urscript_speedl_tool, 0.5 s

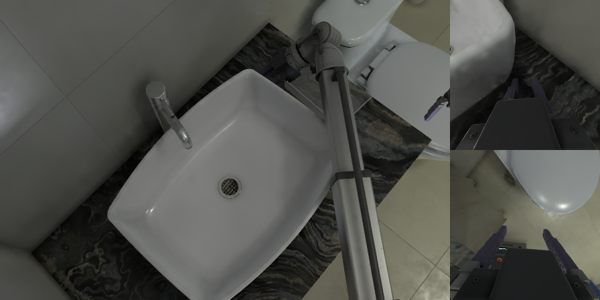R 570 1131 507, 0 100 0, 100 0 4, 80. L 33 1052 567, -72 67 -20, -24 3 97, 28. Camera 1862, -4 94 34, 100 4 0

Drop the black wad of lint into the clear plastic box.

speedl(in_tool([0.000, 0.000, 0.000, 0.00, 0.00, 0.00]), a=5) # right
rq_move(0) # right
speedl(in_tool([0.006, -0.011, 0.039, 0.13, -0.13, -0.15]), a=5) # left
rq_move(166) # left
